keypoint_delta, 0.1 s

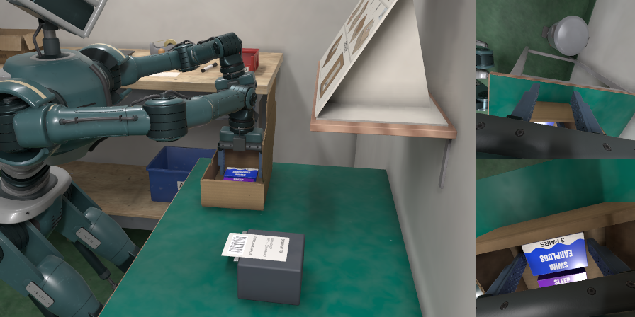R 6 550 1200, 0 100 1, 99 0 -16, 96. L 12 441 1355, 21 98 -4, 97 -22 -15, 50. Base. Camera 568, 0 39 92, 100 1 0

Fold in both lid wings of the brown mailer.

R500491500493499502506499500 B500500500
